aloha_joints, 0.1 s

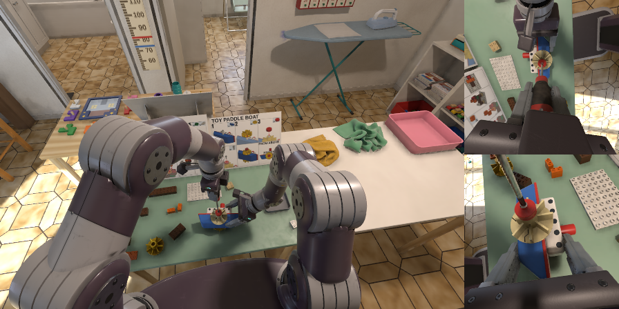R joints 7 36 71 67 88 42 7, 384 -75 69, 13 66 -74, 99 -17 1, 69. L joints -34 18 29 94 0 38 -78, 383 -27 272, 1 0 -100, -92 39 0, 30. Torso joints 770. Base. Camera 18 -16 901, 63 -12 -77, -19 -98 0
[-0.593, 0.320, 0.506, 1.640, -0.009, 0.671, -1.368, 0.32, 0.114, 0.630, 1.241, 1.171, 1.536, 0.737, 0.125, 0.74, 0.770, 0.000, 0.000, 0.000]

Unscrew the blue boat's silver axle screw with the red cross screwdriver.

[-0.590, 0.327, 0.508, 1.637, -0.001, 0.677, -0.871, 0.22, 0.114, 0.630, 1.238, 1.173, 1.532, 0.738, 0.129, 0.63, 0.769, 0.000, 0.000, 0.000]
